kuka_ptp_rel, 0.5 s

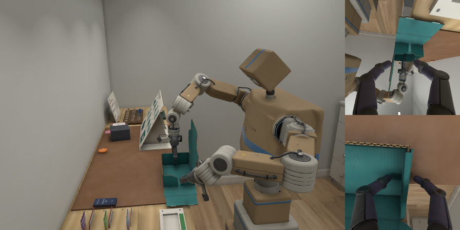R joints 116 -2 -127 73 -60 33 -103, 458 -106 37, 0 0 -100, 0 -100 0, 49, tips 0 -33 146, 0 33 147. L joints 98 67 -94 100 -48 43 -28, 410 236 127, 7 -82 -57, 99 14 -9, 49, tips 0 33 146, 0 -33 147. Torso joints 462. Base. Camera 560 1185 693, -7 -95 -30, -100 8 -3

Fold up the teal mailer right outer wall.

R: PTP_REL {A1 -0.29, A2 -4.63, A3 -1.86, A4 -4.10, A5 -1.60, A6 2.28, A7 -0.38}
R: GRIP(49.5)
L: PTP_REL {A1 5.68, A2 2.25, A3 -6.56, A4 3.85, A5 0.60, A6 -2.72, A7 -48.18}
L: GRIP(49.7)
